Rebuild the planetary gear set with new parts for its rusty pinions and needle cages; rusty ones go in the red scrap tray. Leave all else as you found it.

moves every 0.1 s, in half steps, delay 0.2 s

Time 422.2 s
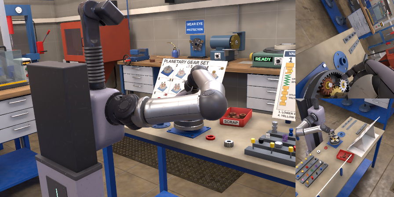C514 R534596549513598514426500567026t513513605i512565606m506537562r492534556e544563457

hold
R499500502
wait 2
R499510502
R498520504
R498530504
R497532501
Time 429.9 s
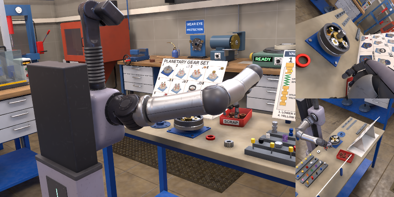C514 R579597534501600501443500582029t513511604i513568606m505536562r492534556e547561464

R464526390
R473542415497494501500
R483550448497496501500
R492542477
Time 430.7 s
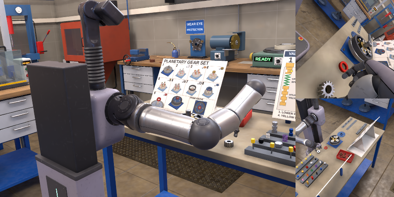C514 R571606509501600500439500580029t513511604i513568606m505536562r492534556e536580443

hold
R499500502500506500500
R500502500500512500500
R501506498500522500500
R501508498500528500500e483514484
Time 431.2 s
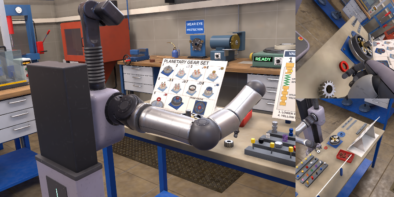C514 R571606509500600500441500581029t513511604i513568606m505536562r492534556e535580443

R503512499500534500500
R503514499500534500500
R501518498500526500500
R500522500500518500500
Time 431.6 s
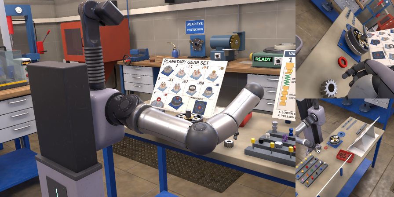C514 R572608508500600500455500589029t513511604i513568606m505536562r492534556e533582441

R500526500
R500530500
R499522502
hold
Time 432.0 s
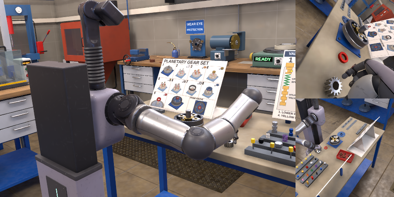C514 R572612508500600500464500593029t513511604i513568606m505536562r492534556e530585439

hold
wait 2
Rt500505500i500495500
hold
Rt500505500i500495500
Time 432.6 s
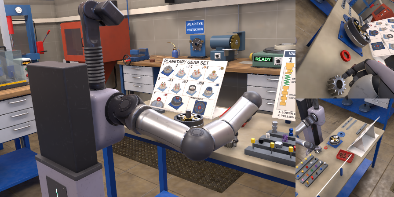C514 R572615508500600500464500593029t513511604i513568606m505536562r492534556e530585439

Rt500504500i500494500
Rt500504500i500494500
Rt500504500i500494500
Rt500501500i500499500
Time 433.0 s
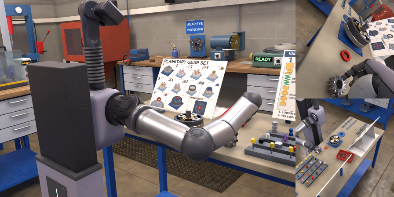C514 R572615508500600500464500593021t513516605i513562606m505536562r492534556e530585439

Rt500504499i500494498
Rt501509498i501490497m500500498r500500498
Rt501513497i502486496m500500497
R497488501t501511498i501490498r500500497
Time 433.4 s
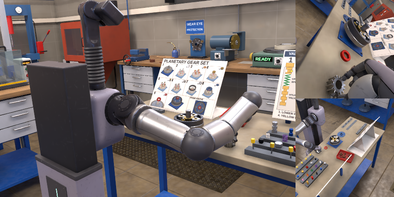C514 R572615508500600500464500593017t513518604i513558605m505536562r492534555e530585439

R497472501t500505499i500495499m500500497
R499452502r500500498
R499438502m500500497r500500498
R493426508t501507499i501494499r500500498
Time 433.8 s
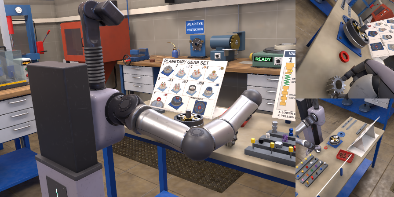C514 R572612508500600500464500593017t513518604i513558605m505536558r492534552e530585439

R482422520t500508498i501492498m500500498r500500498
R465426540500494500500t500510498i501491498m500500498r500500498
R444438561500482500500t500511498i501489497r500501498
R429450577500474500500t501512498i502488497m500501498
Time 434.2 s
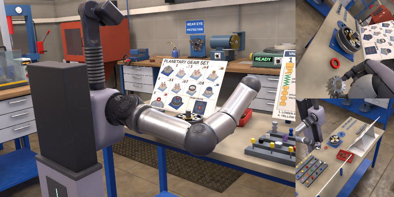C514 R570600510500600500464500593016t513518604i513558605m505536556r492534550e532583440

R419458588500472500500t501513497i502486496r500501499
R415462595500470500500r500501499
R412466596500468500500t502514497i502486496
R411472598500470500500r500501499
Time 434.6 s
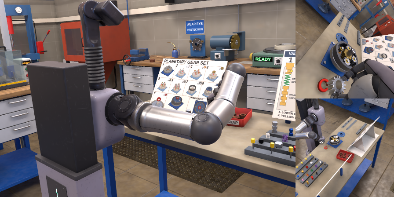C514 R559592522500600500452501588016t512519604i513557605m505537553r492535548e537577445

R411480598502474501500
R413496594502474501500
R422518585502472501500
R440536565502474501500
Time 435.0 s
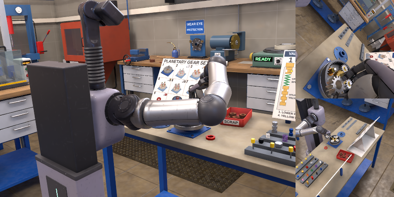C514 R544587539501600499437501578016t513519604i513557605m505537553r492536547e542566453

R463546539502480501500
R482540517500488500500
R494524506
hold
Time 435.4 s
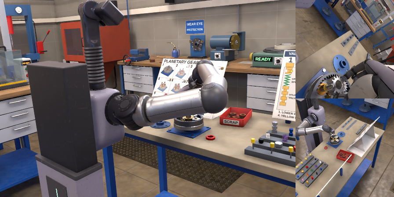C514 R534593549500600500427501568016t513519604i513557605m505537553r492536547e546560462

hold
R497500501
hold
R497500501
R498506504499502502500
R498512504497502505500
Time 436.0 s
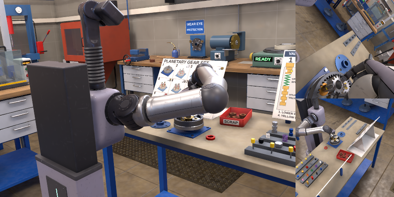C514 R534595549501600500426501567016t513519604i513557605m505537553r492536547e546560463

R496518503
R496520503
R497520501498502499500
R497518501
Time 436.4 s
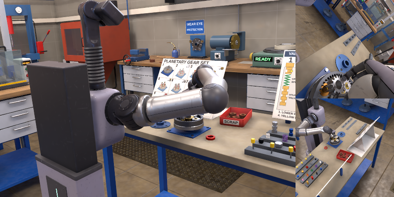C514 R534597550499600499427500568016t513519604i513557605m505537553r492536547e547560464

hold
R499506502500500500500
hold
hold
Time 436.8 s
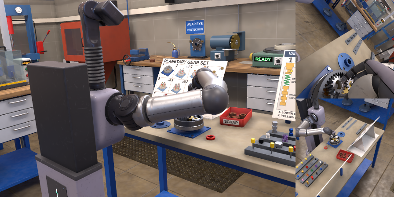C514 R534600550499600498427501568016t513519604i513557605m505537553r492536547e547561464

R497498501
hold
hold
hold
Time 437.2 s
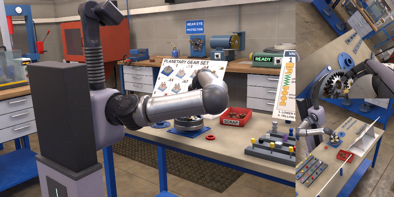C514 R534601550499600498427500568016t513519604i513557605m505537553r492536547e547561464

R498502499505500496500
R498506499510500490500
R496512498517500484500
R495514497522500480500
